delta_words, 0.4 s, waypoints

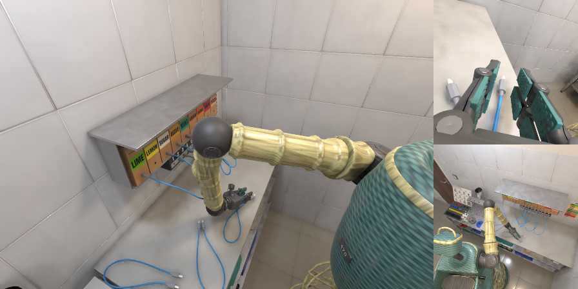R 136 849 744, 70 36 61, 66 -1 -75, 29. Base. Camera 919, -1 57 82, 100 2 0

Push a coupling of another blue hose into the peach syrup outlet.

R right 28 down 42 away 18 tipnear 1 tipleft 2 close 1 B500500500
